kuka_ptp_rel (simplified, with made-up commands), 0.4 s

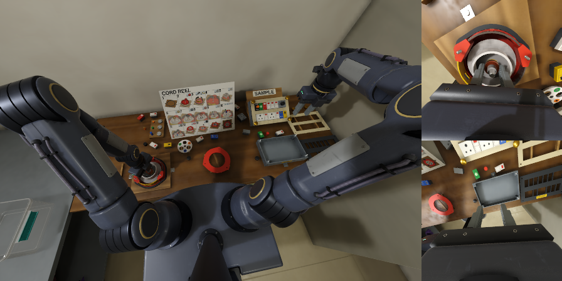R joints 41 11 13 89 -21 72 -13, 381 -469 1117, 0 0 -100, -17 -98 0, 40. L joints -1 41 -25 129 -25 8 67, 325 279 851, 0 0 -100, 87 -50 0, 33. Torso joints 590. Base. Camera 38 -12 1587, 49 -8 -87, -16 -99 0

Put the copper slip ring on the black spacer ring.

L: PTP_REL {A1 -0.12, A2 0.21, A3 -0.10, A4 -0.06, A5 0.06, A6 -0.07, A7 0.08}
L: GRIP(47.8)
